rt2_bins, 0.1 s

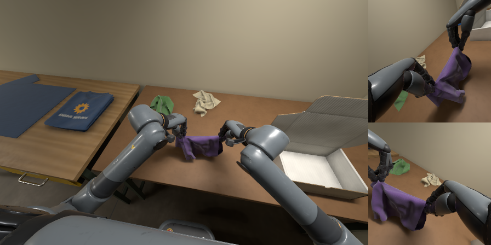R 467 -99 158, 8 26 -96, 99 12 12, 0, tips 16 41 125, 24 55 126, 6 52 127, -13 47 121. L 460 73 161, 3 -17 -98, -89 44 -11, 0, tips 16 -38 124, 24 -52 125, 6 -53 125, -13 -48 121. Base. Head 9 49. Camera 127 12 624, 65 10 -75, 15 -99 0

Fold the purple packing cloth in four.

0 129 128 121 128 131 129 255 128 128 128 128 128 128 128 128 128 128 128 128 129 128 121 129 131 122 253 128 128 128 128 128 128 128 128 128 128 128 128 128 128 128 128 128
